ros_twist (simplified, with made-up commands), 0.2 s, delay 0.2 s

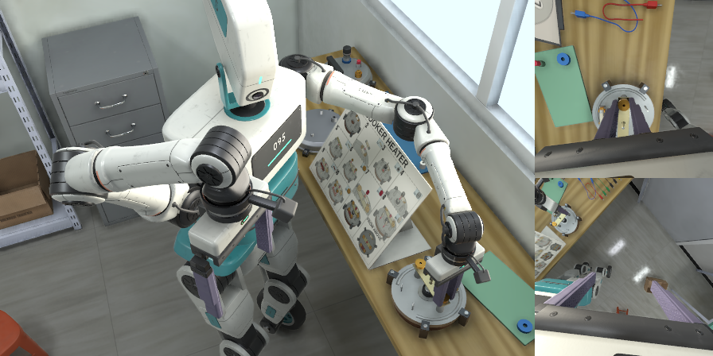R 326 -389 550, 0 0 -100, 0 -100 0, 128. L 569 35 98, 1 -1 -100, -47 -89 0, 25. Base. Camera 674 -769 1299, -41 56 -72, 84 54 -6

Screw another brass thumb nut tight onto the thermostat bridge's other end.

right_twist: {linear: {x: 0.000, y: 0.000, z: 0.000}, angular: {x: 0.00, y: 0.00, z: 0.00}}
right_gripper: {position: 0.128}
left_twist: {linear: {x: 0.000, y: 0.000, z: 0.000}, angular: {x: 0.00, y: 0.00, z: 0.00}}
left_gripper: {position: 0.039}
cmd_vel: {linear: {x: 0.000, y: 0.000}, angular: {z: 0.00}}
